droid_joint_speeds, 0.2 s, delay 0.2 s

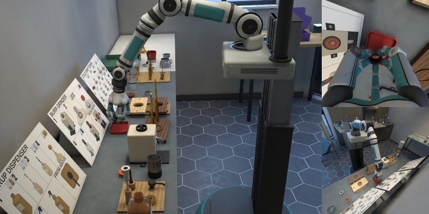R joints -4 67 79 1 26 -145, 693 51 73, 14 2 -99, -84 52 -11, 32, tips 0 -23 147, 22 -7 146, 15 20 146, -14 20 147, -23 -7 146. Torso joints 889. Base. Camera 213 1560 864, 15 -89 -43, -99 -14 -4

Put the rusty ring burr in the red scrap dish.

[0.00, 0.01, -0.01, 0.00, 0.00, 0.00, 0.89, 0.000, 0.000, 0.000, 0.000, 0.000, 0.000, 0.000, 0.000, 0.000, 0.000, 0.000, 0.000, 0.000, 0.000, 0.000, 0.000, 0.000, 0.000, 0.00]
